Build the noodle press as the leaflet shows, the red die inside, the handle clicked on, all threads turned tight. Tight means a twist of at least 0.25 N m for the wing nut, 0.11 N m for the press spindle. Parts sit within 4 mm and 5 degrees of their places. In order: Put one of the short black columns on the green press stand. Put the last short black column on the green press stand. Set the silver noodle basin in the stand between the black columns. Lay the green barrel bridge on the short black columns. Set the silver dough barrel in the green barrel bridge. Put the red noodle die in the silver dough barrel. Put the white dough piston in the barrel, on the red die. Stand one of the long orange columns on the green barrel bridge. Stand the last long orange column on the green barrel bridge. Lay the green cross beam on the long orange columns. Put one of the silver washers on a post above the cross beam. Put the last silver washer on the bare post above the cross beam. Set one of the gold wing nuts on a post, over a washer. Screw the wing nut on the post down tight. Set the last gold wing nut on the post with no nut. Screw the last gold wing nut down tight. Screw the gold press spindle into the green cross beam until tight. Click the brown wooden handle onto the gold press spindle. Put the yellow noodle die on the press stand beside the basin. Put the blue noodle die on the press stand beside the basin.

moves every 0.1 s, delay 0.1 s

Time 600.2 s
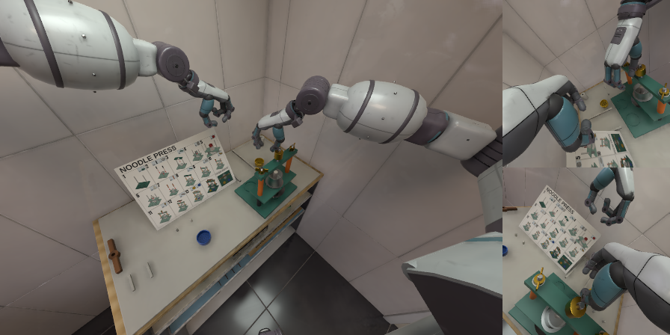C546 R519604380501600500414501551038t511540649i534598654m509598654e643558313 L473585392500600499429500430011t524464633i526419635m509445593e378500294 E485546

R494507472499490501500t509467503
R483503479500490501500t514483501
R478502491501490500500t510500501
R478504502500490500500t506511501
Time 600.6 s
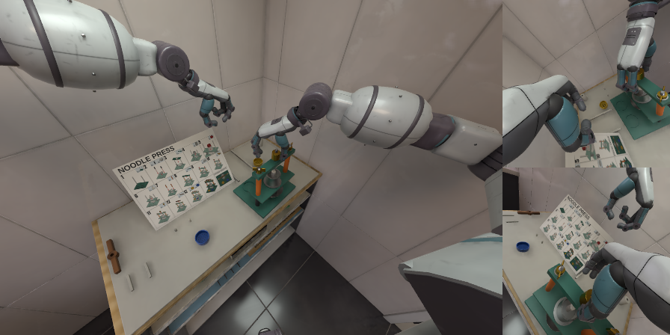C545 R515606372500600500407500537075t517503652i534598654m509598654e640560316 L473584392500600500429500430011t524464633i526419635m509445593e377499296 E485546

R485504512499491500500t503514501
R493503516499490501500t500512500
R504502517500490501500t496510499
R513503516500489500500t491505499
